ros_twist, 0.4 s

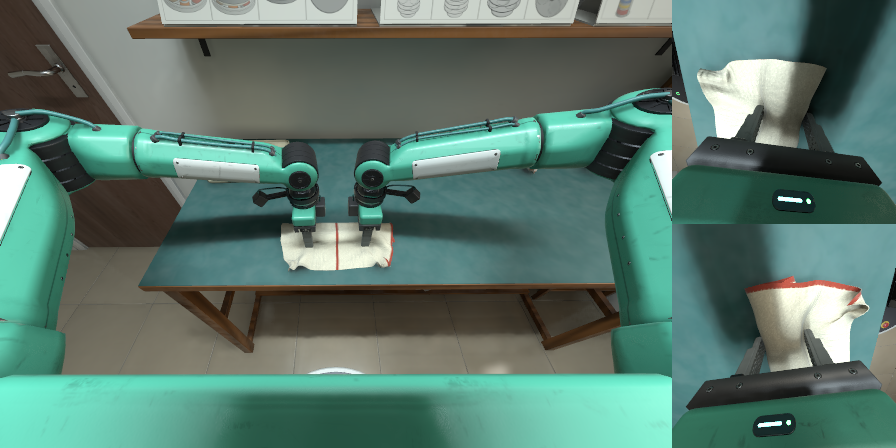R 512 -74 796, 0 0 -100, -100 -2 0, 58. L 509 68 797, 1 -1 -100, 100 3 1, 59. Base. Head 0 50. Camera 132 0 1285, 64 0 -77, 0 -100 0

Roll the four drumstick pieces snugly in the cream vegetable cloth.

right_twist: {linear: {x: 0.002, y: 0.000, z: 0.001}, angular: {x: 0.00, y: 0.00, z: 0.00}}
right_gripper: {position: 0.055}
left_twist: {linear: {x: 0.003, y: 0.000, z: 0.002}, angular: {x: 0.00, y: 0.00, z: 0.00}}
left_gripper: {position: 0.056}
cmd_vel: {linear: {x: 0.000, y: 0.000}, angular: {z: 0.000}}
head: {pan: 0.00, tilt: 0.00}
